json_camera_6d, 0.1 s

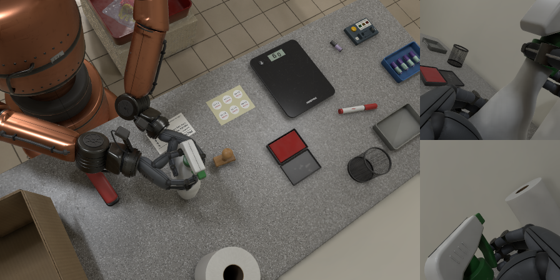R -43 53 783, 89 -33 33, 42 87 -26, 43, tips 14 12 105, 17 70 105, 3 65 105, -11 65 103. L -56 75 874, 18 98 -9, -97 16 -20, 46, tips 13 -9 104, 18 -67 105, 3 -69 105, -10 -69 102. Camera 965, 14 -35 -93
{"right": {"position": [-0.043, 0.053, 0.783], "rotation": [0.203, -0.368, -0.907, 0.418, 0.870, -0.260], "gripper": 0.043, "thumb": [0.014, 0.012, 0.105], "index": [0.017, 0.070, 0.105], "middle": [0.003, 0.065, 0.105], "ring": [-0.011, 0.065, 0.103]}, "left": {"position": [-0.056, 0.075, 0.874], "rotation": [0.183, -0.119, -0.976, -0.967, 0.160, -0.201], "gripper": 0.046, "thumb": [0.013, -0.009, 0.104], "index": [0.018, -0.067, 0.105], "middle": [0.003, -0.069, 0.105], "ring": [-0.010, -0.069, 0.102]}}

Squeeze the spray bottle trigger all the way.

{"right": {"position": [-0.043, 0.055, 0.781], "rotation": [0.200, -0.374, -0.906, 0.416, 0.869, -0.267], "gripper": 0.019, "thumb": [0.015, 0.021, 0.104], "index": [0.017, 0.064, 0.105], "middle": [0.003, 0.063, 0.105], "ring": [-0.011, 0.064, 0.102]}, "left": {"position": [-0.057, 0.075, 0.877], "rotation": [0.187, -0.114, -0.976, -0.966, 0.158, -0.203], "gripper": 0.031, "thumb": [0.014, -0.049, 0.091], "index": [0.018, -0.043, 0.099], "middle": [0.004, -0.056, 0.102], "ring": [-0.011, -0.063, 0.101]}}
